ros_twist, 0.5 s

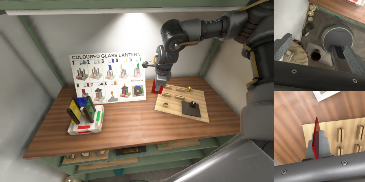R 498 -296 137, 14 -2 -99, 86 -50 13, 2. L 298 271 407, 16 7 -98, -13 -99 -9, 110. Base. Head -21 44. Camera 127 -30 540, 67 -26 -69, -37 -93 0

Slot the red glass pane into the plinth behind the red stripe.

right_twist: {linear: {x: -0.007, y: 0.227, z: 0.068}, angular: {x: 0.02, y: 0.04, z: 0.15}}
right_gripper: {position: 0.000}
left_twist: {linear: {x: 0.000, y: 0.000, z: 0.000}, angular: {x: 0.00, y: 0.00, z: 0.00}}
left_gripper: {position: 0.110}
cmd_vel: {linear: {x: 0.000, y: 0.000}, angular: {z: 0.000}}
head: {pan: 0.00, tilt: 0.00}
